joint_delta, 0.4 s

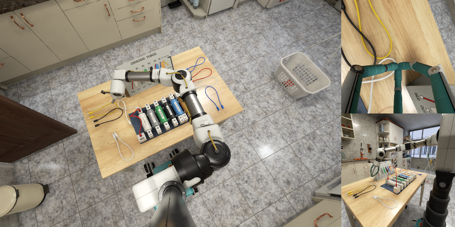R joints 84 14 -96 71 -110 59 -66, 680 100 115, 39 20 -90, 61 -79 9, 0, tips 0 -6 199, 4 3 200, -5 3 199. Torso joints 383. Base. Camera 48 -28 1122, 32 -16 -93, -44 -90 0

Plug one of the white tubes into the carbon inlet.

R460486485465473459499500t500505499i493495497m505497498 B500500500
